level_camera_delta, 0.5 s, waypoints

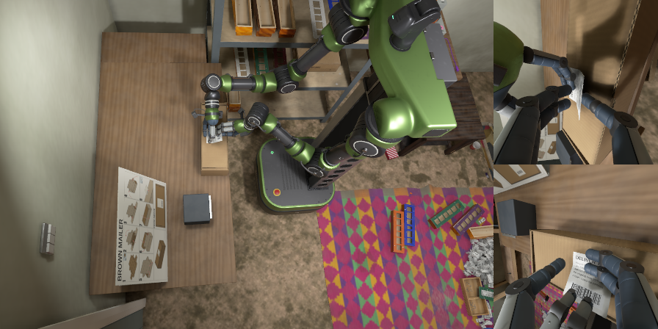R 24 1452 611, -6 85 -52, -23 49 84, 28, tips 0 -24 145, 12 23 146, -12 20 146. L 76 1444 630, -80 60 -3, 60 80 3, 12, tips 0 15 145, 12 -14 146, -12 -14 146. Base. Camera 2367, 13 94 32, 99 -13 0

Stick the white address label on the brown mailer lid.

R500505500500499500509t500501500i500500500m500519504 L508504500500500491505t500504499i500499500m500498500 B501500500
